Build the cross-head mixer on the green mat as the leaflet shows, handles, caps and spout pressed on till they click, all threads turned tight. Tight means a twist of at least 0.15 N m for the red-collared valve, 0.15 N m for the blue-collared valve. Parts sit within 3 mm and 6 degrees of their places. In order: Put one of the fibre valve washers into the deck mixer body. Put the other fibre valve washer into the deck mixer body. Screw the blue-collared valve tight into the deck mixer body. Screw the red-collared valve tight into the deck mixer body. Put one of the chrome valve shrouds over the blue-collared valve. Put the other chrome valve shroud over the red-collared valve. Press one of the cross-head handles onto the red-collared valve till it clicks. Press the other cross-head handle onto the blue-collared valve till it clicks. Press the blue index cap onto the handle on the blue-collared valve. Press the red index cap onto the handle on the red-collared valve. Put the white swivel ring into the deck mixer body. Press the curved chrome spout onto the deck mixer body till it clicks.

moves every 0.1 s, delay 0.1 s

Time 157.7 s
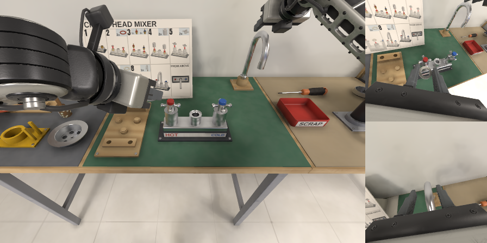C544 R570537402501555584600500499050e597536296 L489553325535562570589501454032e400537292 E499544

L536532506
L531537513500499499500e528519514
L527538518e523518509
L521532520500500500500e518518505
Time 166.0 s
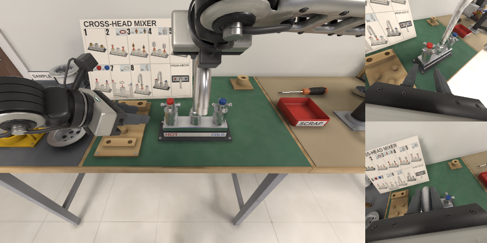C544 R511535339500558582600500500022e582511300 L475567326557559557570500429040e378539265 E499544

R500499500
R500499500500500500500
hold
hold
R500500500500500500528
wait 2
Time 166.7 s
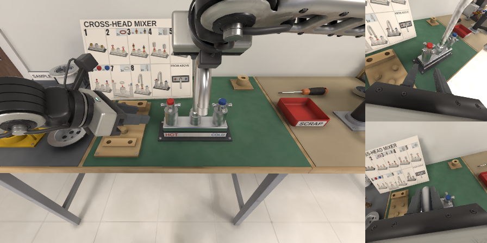C544 R511535339500558582600500500024e582511300 L475567326557559557570500429040e378539265 E499544

hold
R500500500
R499494496
R499485490e497485495
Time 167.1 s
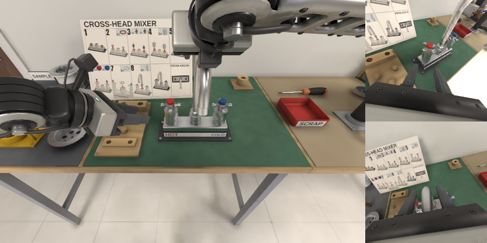C544 R511534338500558582600500500050e582511300 L475567326557559557570500429040e378539265 E499544

R499479482e498472489
R500476477e499465484
R507478482500499500500e508475484
R516482492500497500500
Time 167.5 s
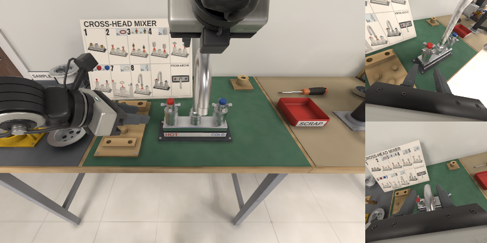C544 R511525331500557582600500500050e582500296 L475567326557559557570500429040e378539265 E499544

R528488503499496500500
R538493510499495500500
R543499512500494500500
R543503512500493500500
